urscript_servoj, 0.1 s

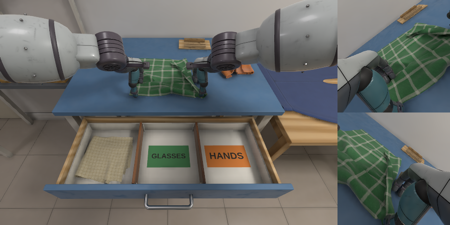R joints 138 41 -124 112 52 -53 83, 764 -130 135, 1 -1 -100, 100 8 1, 63, tips 22 15 152, 30 102 154, 5 96 154. L joints 126 46 -108 112 50 -61 76, 761 133 134, 0 0 -100, -100 7 0, 64, tips 21 -16 153, 29 -102 154, 6 -99 154. Torso joints 379. Base. Head 0 50. Camera 230 0 598, 64 0 -77, 0 -100 0
servoj([2.4124, 0.7232, -2.1699, 1.9487, 0.9031, -0.9217, 1.4560]) # right
rq_move(120) # right
set_thumb([0.022, 0.015, 0.152]) # right
set_index([0.030, 0.102, 0.154]) # right
set_middle([0.005, 0.096, 0.154]) # right
servoj([2.1950, 0.8098, -1.8850, 1.9519, 0.8802, -1.0661, 1.3189]) # left
rq_move(117) # left
set_thumb([0.021, -0.016, 0.153]) # left
set_index([0.029, -0.102, 0.154]) # left
set_middle([0.006, -0.099, 0.154]) # left
set_torso([0.379])
set_base([0.000, 0.000, 0.0000])
set_head([-0.0007, 0.8743])

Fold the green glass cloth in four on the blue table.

servoj([2.4093, 0.7267, -2.1700, 1.9593, 0.8918, -0.9274, 1.4645]) # right
rq_move(112) # right
set_thumb([0.022, 0.011, 0.152]) # right
set_index([0.030, 0.098, 0.154]) # right
set_middle([0.006, 0.096, 0.154]) # right
servoj([2.1929, 0.8122, -1.8850, 1.9574, 0.8815, -1.0691, 1.3200]) # left
rq_move(115) # left
set_thumb([0.021, -0.019, 0.153]) # left
set_index([0.029, -0.105, 0.154]) # left
set_middle([0.006, -0.103, 0.154]) # left
set_base([0.000, 0.000, -0.0001])
set_head([-0.0007, 0.8730])
